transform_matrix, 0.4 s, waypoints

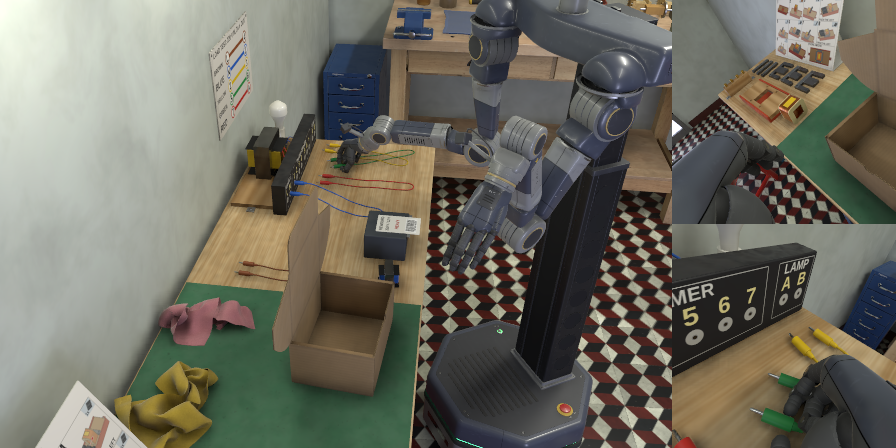R 369 -555 -4, 43 -4 -90, -10 -99 0, 9, tips 17 30 106, 18 64 107, 7 44 74, -10 40 66, -21 40 59. L 447 303 305, 13 -17 -98, -78 -63 0, 96, tips 15 12 123, 21 -106 124, 4 -106 125, -13 -107 122, -28 -104 102. Base. Camera 1038 1193 1089, -29 -77 -57, -93 36 -1
right matrix: 0.899 -0.102 0.426 0.369 -0.092 -0.995 -0.044 -0.555 0.428 0.001 -0.904 -0.004; gripper: 0.009; thumb: 0.017 0.030 0.106; index: 0.018 0.064 0.107; middle: 0.007 0.044 0.074; ring: -0.010 0.040 0.066; little: -0.021 0.040 0.059
left matrix: 0.614 -0.778 0.134 0.447 -0.759 -0.629 -0.171 0.303 0.217 0.003 -0.976 0.305; gripper: 0.096; thumb: 0.015 0.012 0.123; index: 0.021 -0.106 0.124; middle: 0.004 -0.106 0.125; ring: -0.013 -0.107 0.122; little: -0.028 -0.104 0.102
base: 0.000 0.000 0.000

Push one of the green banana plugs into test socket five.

right matrix: 0.900 -0.102 0.424 0.369 -0.092 -0.995 -0.043 -0.555 0.427 0.000 -0.904 -0.005; gripper: 0.002; thumb: 0.017 0.035 0.107; index: 0.018 0.060 0.108; middle: 0.007 0.043 0.073
left matrix: 0.614 -0.778 0.134 0.448 -0.759 -0.629 -0.170 0.303 0.216 0.002 -0.976 0.305
